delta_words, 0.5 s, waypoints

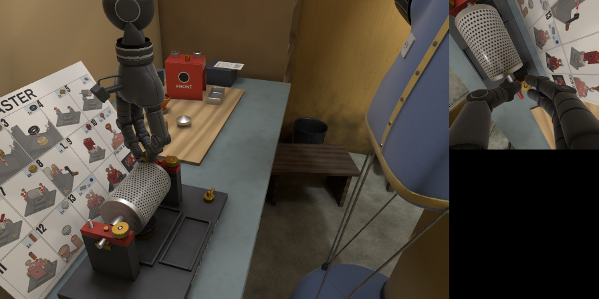R -147 342 523, -1 100 0, -71 -1 70, 8, tips 0 -16 176, 15 11 178, -15 17 178. Camera 1293, 1 55 84, 100 -3 0

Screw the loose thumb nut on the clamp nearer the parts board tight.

R left 2 down 1 cw 59 close 7t500503499i500497499m500496499
